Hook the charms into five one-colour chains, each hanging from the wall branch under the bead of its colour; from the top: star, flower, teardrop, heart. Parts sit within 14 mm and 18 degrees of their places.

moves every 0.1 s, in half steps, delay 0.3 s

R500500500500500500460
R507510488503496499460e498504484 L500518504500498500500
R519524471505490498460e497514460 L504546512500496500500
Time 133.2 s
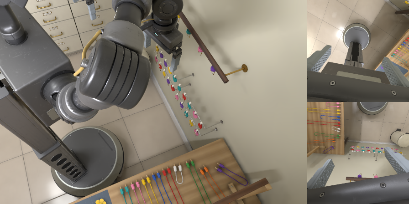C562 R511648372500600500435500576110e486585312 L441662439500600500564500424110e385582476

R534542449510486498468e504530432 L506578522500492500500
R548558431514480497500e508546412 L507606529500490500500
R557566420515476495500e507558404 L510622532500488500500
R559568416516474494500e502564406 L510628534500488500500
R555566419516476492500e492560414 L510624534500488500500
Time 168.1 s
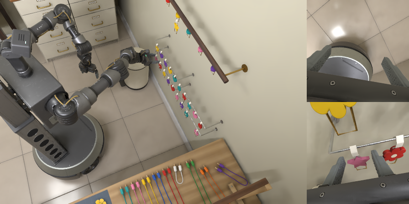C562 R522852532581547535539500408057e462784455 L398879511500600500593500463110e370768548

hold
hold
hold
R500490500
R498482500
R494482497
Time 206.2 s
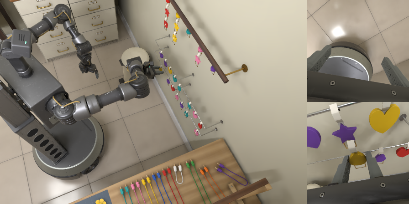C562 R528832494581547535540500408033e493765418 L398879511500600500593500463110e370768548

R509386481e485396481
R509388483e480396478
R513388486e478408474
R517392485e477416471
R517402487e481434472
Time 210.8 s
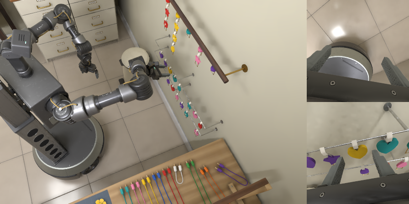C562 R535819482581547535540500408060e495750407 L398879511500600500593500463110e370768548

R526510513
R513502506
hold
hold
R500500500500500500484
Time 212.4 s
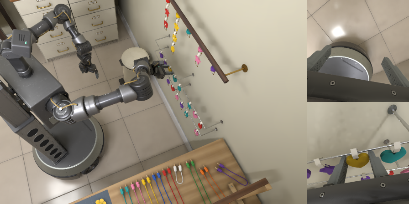C562 R542819485581547535540500408045e495751407 L398879511500600500593500463110e370768548

R465460490
R480434498
R489412504500502500500
R493406507
R497412508
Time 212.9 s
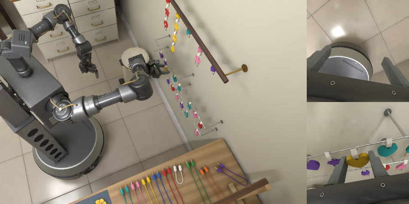C562 R535813482581547535540500408045e495748406 L398879511500600500593500463110e370768548

R501422508e487454496
R501442506e488462498
R501458504
R502478502
R502492502
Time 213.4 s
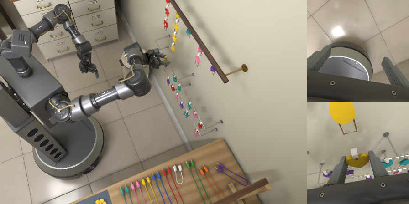C562 R534791484581547535539500408045e492736405 L398879511500600500593500463110e370768548

hold
hold
R517498507
R536498515
R538500513
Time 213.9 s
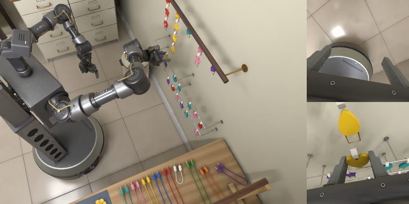C562 R534787484581547534539500408045e491732405 L398879511500600500593500463110e370768548

R529502509
R513508504
R502516502
R500516500
R500510500502500500517
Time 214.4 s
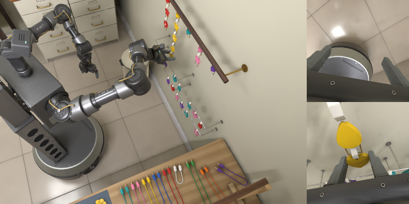C562 R541787487581547534539500408045e492734405 L398879511500600500593500463110e370768548

hold
hold
hold
hold
hold
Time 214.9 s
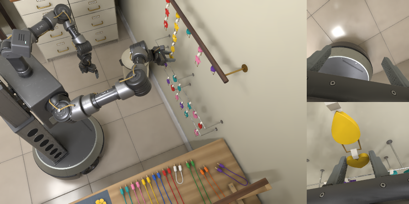C562 R541790487581547535539501408055e492736405 L398879511500600500593500463110e370768548

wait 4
R475504490
R454510484
R452534497
R466562518498500498496
R476588534498500500500e494544556
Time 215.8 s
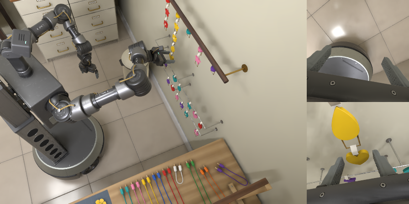C562 R538790486581547535539501408062e492736405 L398879511500600500593500463110e370768548

R479594539e491548559
R481586537e491550553
R486574534e490546545
R491558527
R495542519
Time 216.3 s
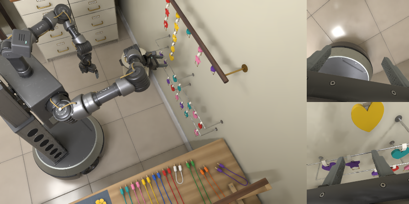C562 R530809492581547535539500408058e491744415 L398879511500600500593500463110e370768548

R496522509
hold
R500500500
hold
R504502501
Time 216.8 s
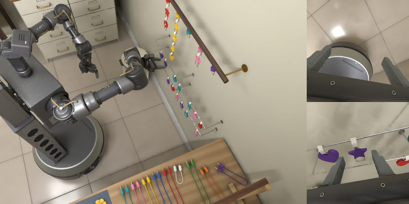C562 R529820498581547535539500408058e489753424 L398879511500600500593500463110e370768548

R517508507
R532516514
R536514515
R528508511
R513502504
hold
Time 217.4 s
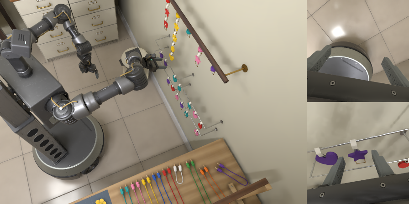C562 R532822499581547534539500408058e489754424 L398879511500600500593500463110e370768548

R500498500
R500498500500498500485
hold
R500500500
hold
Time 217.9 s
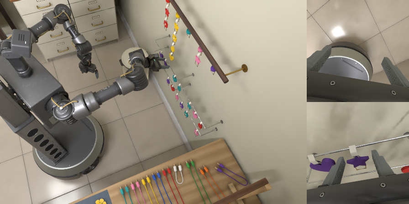C562 R536823500581547535539500408058e489755424 L398879511500600500593500463110e370768548

hold
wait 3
R498502500
hold
hold
hold
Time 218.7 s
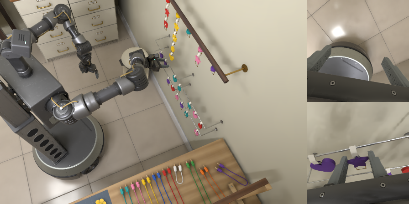C562 R536823501581547535540500408044e490755423 L398879511500600500593500463110e370768548

R500492500
R500484500500502500500
R494482497
R485488493
R472490485
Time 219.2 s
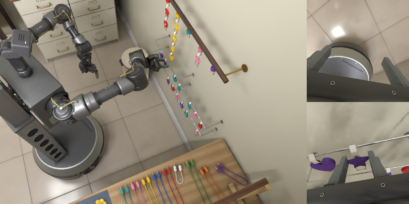C562 R536823500581547535540500408044e490755423 L398879511500600500593500463110e370768548

R466486474
R483470458
R506450444
R520434432e517446428
R525428427
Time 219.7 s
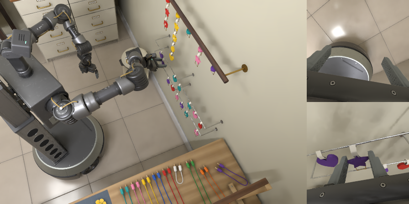C562 R531820497581547535539500408044e490753422 L398879511500600500593500463110e370768548

R526424425
R526422423
R526424423
R528422424
R528422424
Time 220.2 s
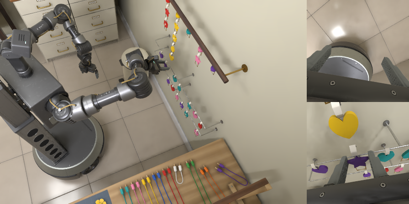C562 R535803480581547535539500408044e494741403 L398879511500600500593500463110e370768548

R528422424e493474403
R529424426e488478406
R529424426
R531424426
R531422426
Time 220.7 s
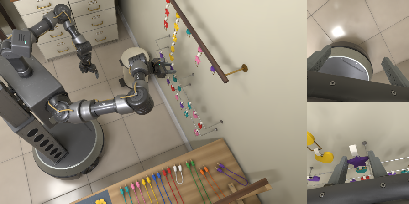C562 R542783460581547535539500408044e495733378 L398879511500600500593500463110e370768548

R531424426
R533424429
R535424429
R535424429e481496450
R535424429e481492458
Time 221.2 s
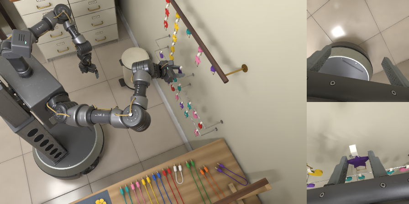C562 R550763441581547535539500408044e491732356 L398879511500600500593500463110e370768548

R535422429e482492466
R535422429e484492475
R537426431e485488481
R534430437
R528440446
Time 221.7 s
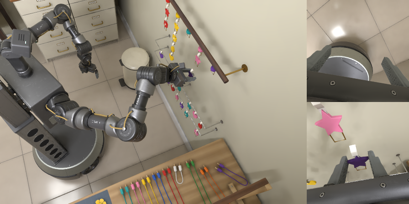C562 R559743422581547535539500408044e486731344 L398879511500600500593500463110e370768548

R522454459
R515468470
R509484485
R503494496
hold
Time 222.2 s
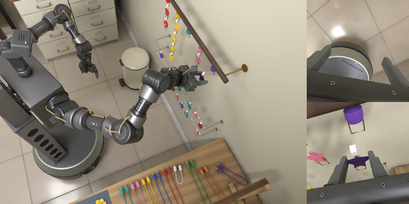C562 R567726407581547535539500408044e483727342 L398879511500600500593500463110e370768548

R500500500
R502500500
R517500507
R532500516
R535500518
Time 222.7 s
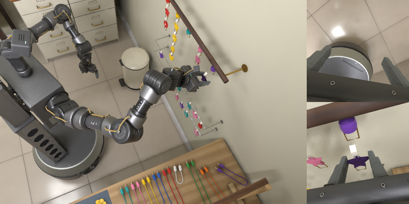C562 R568724405581547535539500408044e483726342 L398879511500600500593500463110e370768548

R528500513
R513508506
R502514500
R500516500
R500510500500500500514
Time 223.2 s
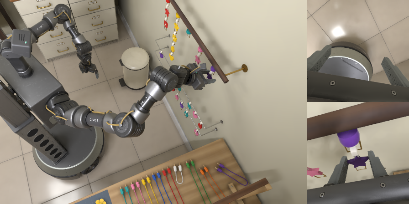C562 R575725408581547534539500408044e484725347 L398879511500600500593500463110e370768548

hold
hold
hold
hold
hold
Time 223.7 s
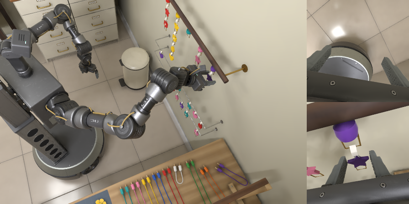C562 R575727408581547534539500408056e485726346 L398879511500600500593500463110e370768548

hold
hold
hold
R500498500
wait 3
R475502490
R455510480
R461536477
R485566481500498500495
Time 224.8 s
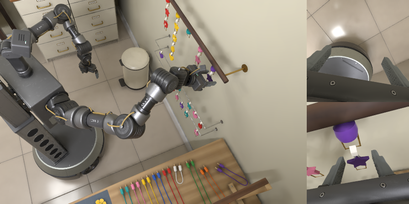C562 R575727408581547534539500408058e485726346 L398879511500600500593500463110e370768548

R501594484e498560453
R503604482
R498608479
R498606479
R501606482
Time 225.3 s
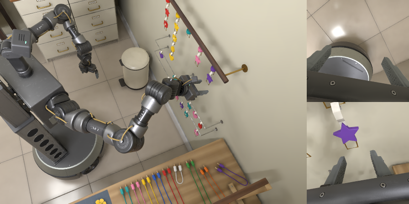C562 R569743403581547535540500408053e484737335 L398879511500600500593500463110e370768548

R503608482
R501608482
R501608482
R503606482
R505606483
